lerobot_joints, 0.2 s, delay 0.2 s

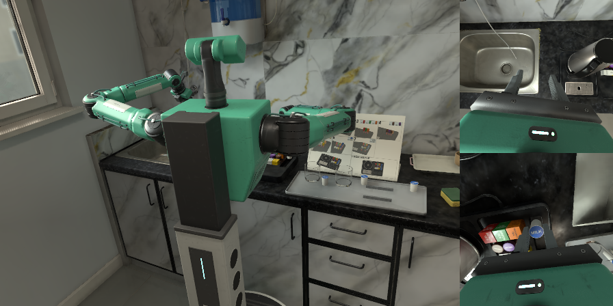R joints 80 19 -91 73 82 -83 60, 681 -71 75, 0 0 -100, -9 -100 0, 29. L joints 134 78 -121 116 81 -68 24, 581 432 345, 59 -1 -81, -22 -96 -15, 56. Torso joints 662. Base. Camera -943 -517 804, 83 40 -39, 40 -91 -10
{"right_j1.pos": 79.8, "right_j2.pos": 18.8, "right_j3.pos": -91.1, "right_j4.pos": 73.1, "right_j5.pos": 81.6, "right_j6.pos": -82.8, "right_j7.pos": 60.2, "right_grip.pos": 26, "left_j1.pos": 134.4, "left_j2.pos": 77.8, "left_j3.pos": -121.4, "left_j4.pos": 116.5, "left_j5.pos": 81.2, "left_j6.pos": -68.2, "left_j7.pos": 24.3, "left_grip.pos": 51, "t1.pos": 661.8, "forward.pos": 0.0, "left.pos": 0.0, "turn_left.pos": 0.0}

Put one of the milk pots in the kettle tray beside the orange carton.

{"right_j1.pos": 78.0, "right_j2.pos": 18.3, "right_j3.pos": -91.5, "right_j4.pos": 71.6, "right_j5.pos": 80.4, "right_j6.pos": -81.2, "right_j7.pos": 59.5, "right_grip.pos": 24, "left_j1.pos": 134.4, "left_j2.pos": 77.8, "left_j3.pos": -121.4, "left_j4.pos": 116.5, "left_j5.pos": 81.2, "left_j6.pos": -68.2, "left_j7.pos": 24.3, "left_grip.pos": 51, "t1.pos": 661.9, "forward.pos": 0.0, "left.pos": -0.1, "turn_left.pos": 0.0}
